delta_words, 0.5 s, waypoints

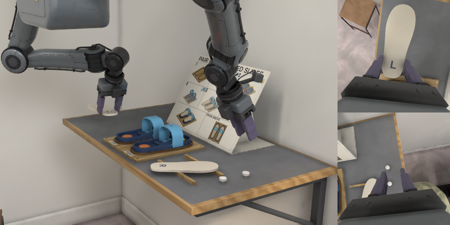R 219 408 1290, 40 88 25, 53 0 -85, 38. L -215 464 1733, -20 93 31, 87 2 50, 57. Base. Camera 1361, 0 26 96, 100 -1 0

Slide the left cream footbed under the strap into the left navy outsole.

R right 0 L left 2 up 28 near 35 tipnear 4 cw 20 tipright 1 close 11 B500500500
